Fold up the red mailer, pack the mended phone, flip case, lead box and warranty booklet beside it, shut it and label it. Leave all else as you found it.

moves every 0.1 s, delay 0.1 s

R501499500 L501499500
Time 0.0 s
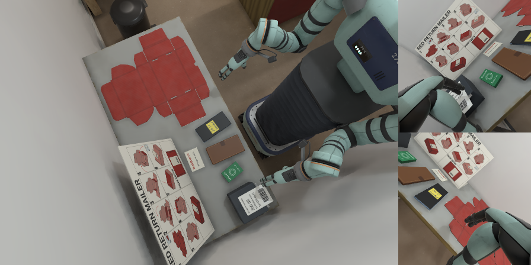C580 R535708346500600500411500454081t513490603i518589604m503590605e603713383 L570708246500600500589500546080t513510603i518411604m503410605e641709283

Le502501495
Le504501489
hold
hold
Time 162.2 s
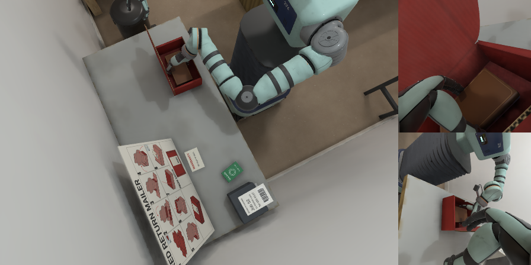C580 R439701407480592465588501453063t513502604i518577605m503577605e484688462 L478736365500600501591500541075t513505604i518417605m503417605e546693315

Lt500501500i500498500m500497500
Lt500502500i500498500m500497500
Lt500507498i500493498m500492498
Lm500494499
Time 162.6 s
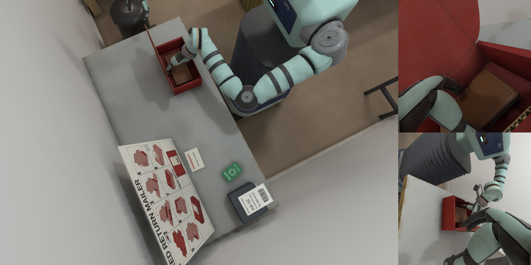C580 R439701407480592465588501453063t513502604i518577605m503577605e484688462 L478736365500600501591500541080t513509603i518413605m503412605e546693315

Lt500504499
hold
L503486498
L504464495
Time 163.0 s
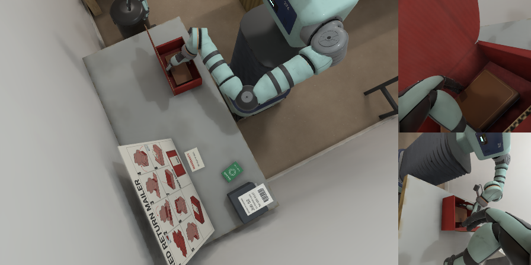C580 R439701407480592465588501453063t513502604i518577605m503577605e484688462 L478735365500600501591500541080t513513602i518409603m503408604e546692314

L508458485500499500500
L515468472500498500500
L522481460500498499500
L527493450500497499500
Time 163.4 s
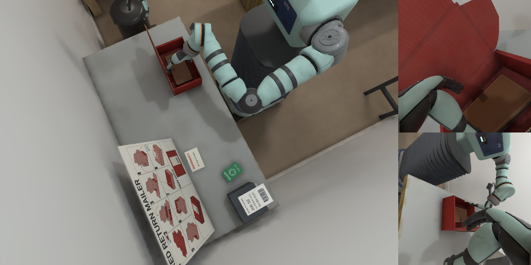C580 R439701407480592465588501453063t513502604i518577605m503577605e484688462 L482721356499600501591500542080t513513602i518409603m503408604e550685304

L529499445499496500500
L529501444499496499500
L529501443500496499500
L530500443500496499500
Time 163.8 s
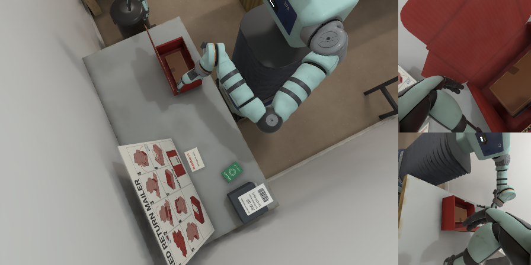C580 R439701407480592465588501453063t513502604i518577605m503577605e484688462 L494720333499600501588500547080t513513602i518409603m503408604e569685287

L530500444500496499500
L529501444500497500500
L529501444500497500500
L529501445499496499500
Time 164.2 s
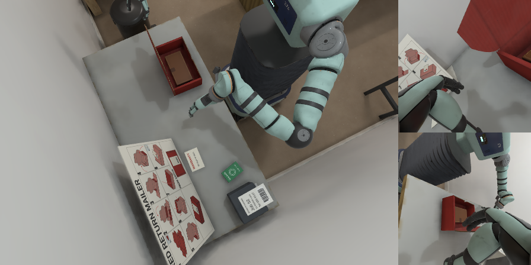C580 R439701407480592465588501453063t513502604i518577605m503577605e484688462 L508721305499600501586500552080t513513602i518409603m503408604e593681276

L529500445499496499500
L529500445500496500500
L529501445500496500500
L529501445500496500500
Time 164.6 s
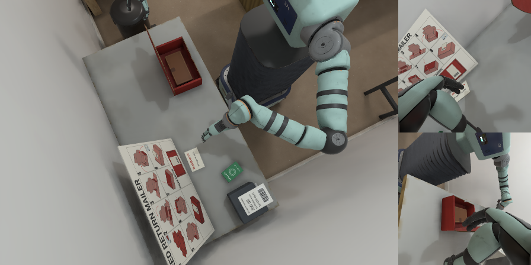C580 R439701407480592465588501453063t513502604i518577605m503577605e484688462 L521722280500600501583500556080t513513602i518409603m503408604e613672274

L529501446500496500500
L528501446499497500500
L525506452499497500500
L522516460500497500500
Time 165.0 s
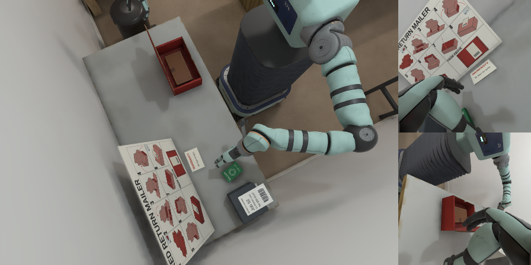C580 R439701407480592465588501453063t513502604i518577605m503577605e484688462 L531723259500600501580500560080t513513602i518409603m503408604e625664276

L515516473500498500500
L507507489499499500500
hold
hold
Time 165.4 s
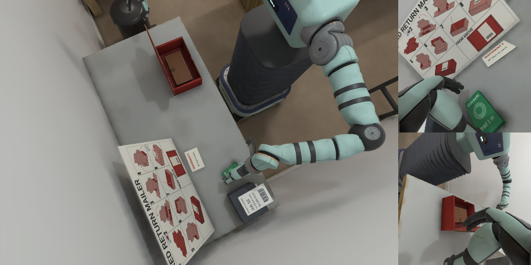C580 R439701407480592465588501453063t513502604i518577605m503577605e484688462 L537729249500600501579500562080t513513602i518409603m503408604e626664276

hold
hold
L500499502
hold
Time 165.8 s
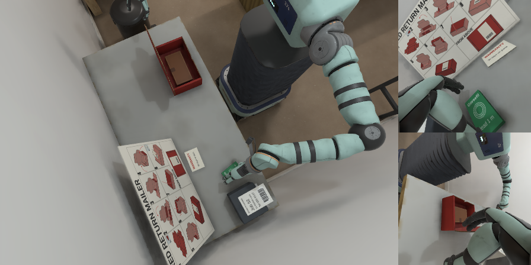C580 R439701407480592465588501453063t513502604i518577605m503577605e484688462 L536729249500600501579500562080t513513602i518409603m503408604e626664276

L500499502
L500498502
hold
hold
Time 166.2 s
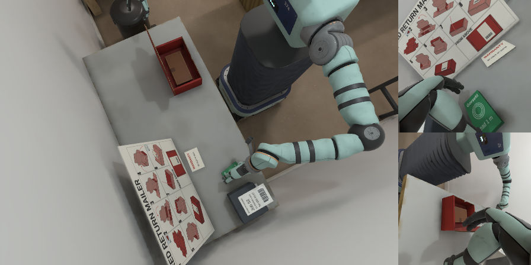C580 R439701407480592465588501453063t513502604i518577605m503577605e484688462 L536729250500600501579500562080t513513602i518409603m503408604e626664276

L501509501t500501499m500499499
L502519501
L502520500m500499500
L501515500
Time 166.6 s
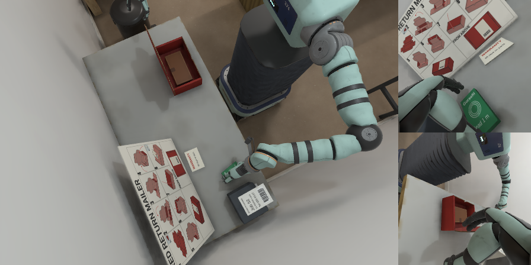C580 R439701407480592465588501453063t513502604i518577605m503577605e484688462 L536735250500600501579500562080t513513602i518409603m503407603e625668275

L502508501
hold
hold
L500498501
